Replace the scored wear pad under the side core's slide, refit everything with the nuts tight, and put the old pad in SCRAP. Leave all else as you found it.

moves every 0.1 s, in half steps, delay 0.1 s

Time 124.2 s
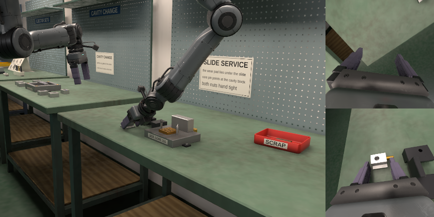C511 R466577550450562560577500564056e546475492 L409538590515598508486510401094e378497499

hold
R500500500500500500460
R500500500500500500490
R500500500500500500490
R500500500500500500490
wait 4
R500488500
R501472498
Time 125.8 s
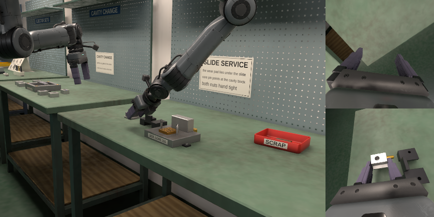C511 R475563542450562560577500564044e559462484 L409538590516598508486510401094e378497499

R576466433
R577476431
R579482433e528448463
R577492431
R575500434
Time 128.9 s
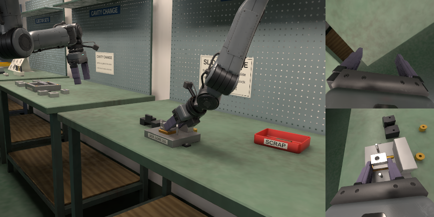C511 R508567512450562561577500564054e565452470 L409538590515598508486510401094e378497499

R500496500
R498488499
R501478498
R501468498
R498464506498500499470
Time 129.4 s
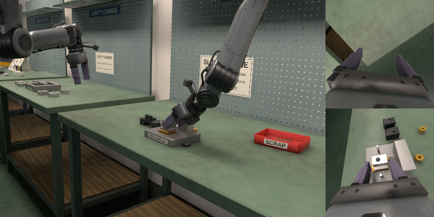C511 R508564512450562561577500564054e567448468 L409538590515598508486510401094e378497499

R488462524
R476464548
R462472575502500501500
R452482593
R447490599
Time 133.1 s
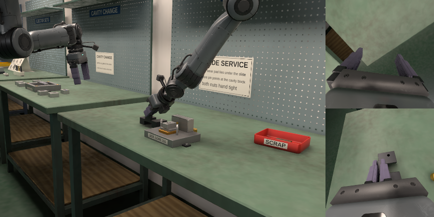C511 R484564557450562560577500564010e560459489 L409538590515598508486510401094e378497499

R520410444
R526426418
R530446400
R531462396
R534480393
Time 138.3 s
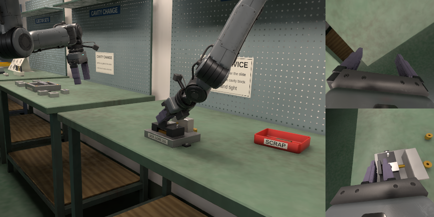C511 R499561511449561561577499564021e566450469 L409538590515598508486510401094e378497499

R498480499
R503470500497502500500
R506466505494504501500
R517472517480514502515
R537482533458528504500
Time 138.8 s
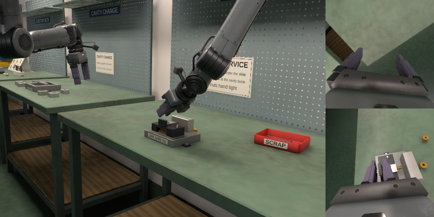C511 R501554513452565559580504560021e569442467 L409538590515598508486510401094e378497499

R556490546441542503500
R566500555430554500500
R568508556430562494500
R572514557434568489500
R572522557439570483500
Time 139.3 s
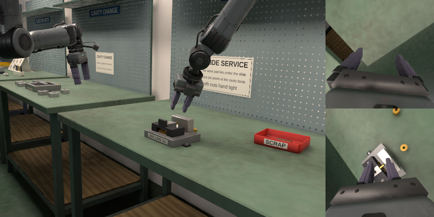C511 R518555527478593529597523502036e573433473 L409538590515598508486510401094e378497499

R569532554445570478500
R558540545457562477500e472552601
R538552529473540483500e470546581
R517560514485520490500
R504552501
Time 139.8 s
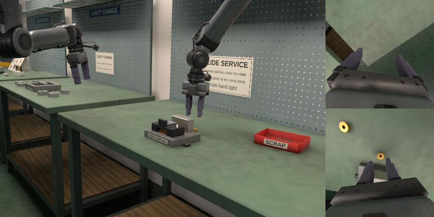C511 R532566537500600501588501453036e566445493 L409538590515598508486510401094e378497499

R500536500
R500518500
hold
hold
hold
R500510500
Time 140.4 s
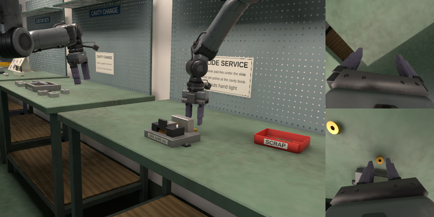C511 R531571537500600500588500453036e565448495 L409538590515598508486510401094e378497499

R500520500
R498524499
R500522497
R500518500
R500516500
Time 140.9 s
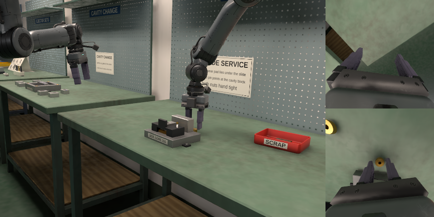C511 R531576537500600500588500453036e563451496 L409538590515598508486510401094e378497499

hold
hold
R502500501
R502500501500500500464
hold
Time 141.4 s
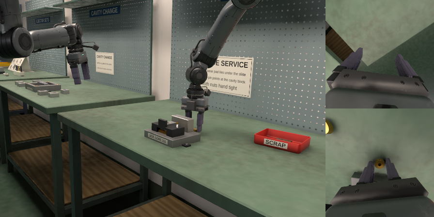C511 R532578537500600500588500453036e562452497 L409538590515598508486510401094e378497499

hold
hold
hold
hold
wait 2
R500486500
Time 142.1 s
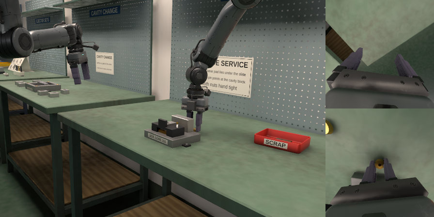C511 R531578537500600500588500453025e562452497 L409538590515598508486510401094e378497499

R500468500
R500448500
R497434495500492500500
R490426484500466500500
R483428468499436502500
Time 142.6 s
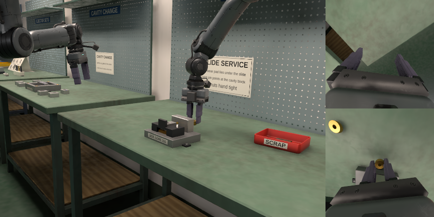C511 R531565536501600501591500458025e567444492 L409538590515598508486510401094e378497499

R476444457498414499500
R471460450500402500500
R468476448499398502500
R472484449500398500500
R471490450500398500500e505488491
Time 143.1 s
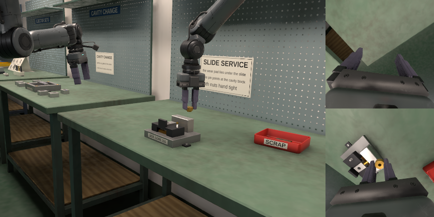C511 R524553523500600500591500542025e571437486 L409538590515598508486510401094e378497499

R471496447500396500500
R469504449500396500500
R469512449500398500500
R473518457500412500500
R481524466500430500500
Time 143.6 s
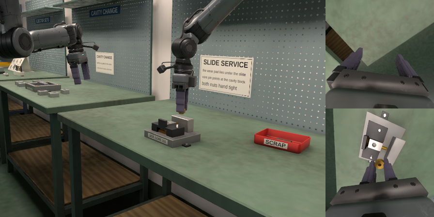C511 R515554510500600501517499599025e571437484 L409538590515598508486510401094e378497499

R489526478500454500500
R495524488500478500500
R498514499
R500504500500498500500
R500500500
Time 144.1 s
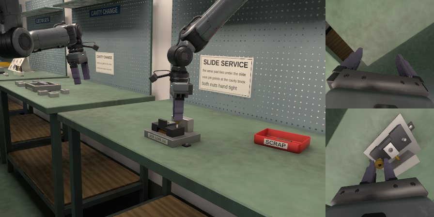C511 R513559506500600501488499599025e570440485 L409538590515598508486510401094e378497499

hold
hold
R500504500
R500506500
R500508500
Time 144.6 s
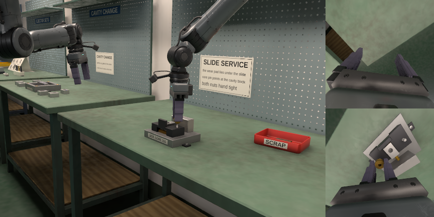C511 R513560505500600501488499599025e570441485 L409538590515598508486510401094e378497499

R500510500
R500508500500506500500
R500506500500514500500
R500506500500526500500e498502509
R500506500500540500500
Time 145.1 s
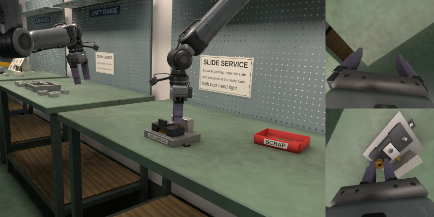C511 R513562505500600501499499600025e569442486 L409538590515598508486510401094e378497499

R500504500500570500500
R500502500500600500500
R500502500500614500500
R500502500500616500500
R500502500500616500500
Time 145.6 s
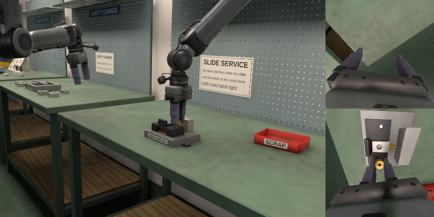C511 R513563506500600500577500564025e569443483 L409538590515598508486510401094e378497499

R500502500500616500500
R500502500500616500500
R500502500500616500500e499504492
R500502500500616500500
R500502500500616500500
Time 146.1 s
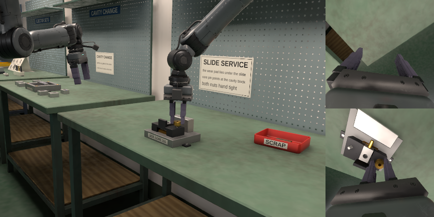C511 R513563506500600500592500461025e569445480 L409538590515598508486510401094e378497499

R500502500502616501500
R500502500500616500500
R500502500500616500500e499504494
R500502500500616500500
R500502500500616500500
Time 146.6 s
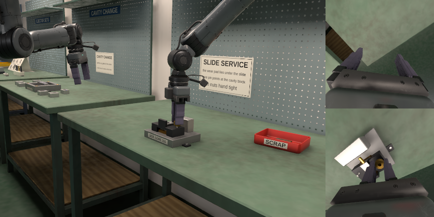C511 R513563506500600500508500400025e568446477 L409538590515598508486510401094e378497499

R500502500500618500500
R500502500500616500500
R500502500500616500500
R500502500500616500500
R500502500500616500500e497504497
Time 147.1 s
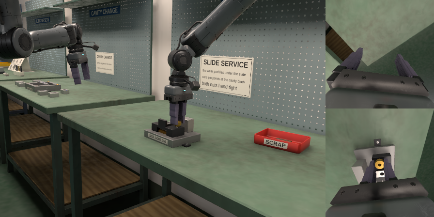C511 R513563506500600500414500448025e568447474 L409538590515598508486510401094e378497499

R500502500500614500500
R500502500500614500500
R500502500500616500500
R500502500500616500500
R500502500500616500500
